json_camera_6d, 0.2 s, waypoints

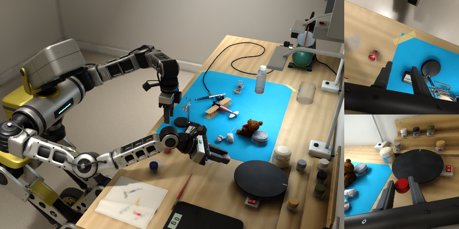R 179 145 1300, 90 33 27, 4 56 -83, 30. L -13 9 1466, -1 83 56, 28 -54 80, 41. Camera 935, 1 -83 -56
{"right": {"position": [0.179, 0.145, 1.300], "rotation": [0.424, -0.758, -0.495, 0.040, 0.562, -0.826], "gripper": 0.030}, "left": {"position": [-0.013, 0.009, 1.466], "rotation": [-0.960, -0.166, 0.226, 0.280, -0.537, 0.796], "gripper": 0.041}}

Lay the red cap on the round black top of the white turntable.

{"right": {"position": [0.206, 0.169, 1.293], "rotation": [0.315, -0.781, -0.540, -0.026, 0.561, -0.827], "gripper": 0.027}, "left": {"position": [-0.012, 0.009, 1.466], "rotation": [-0.755, -0.375, 0.539, 0.656, -0.420, 0.627], "gripper": 0.041}}
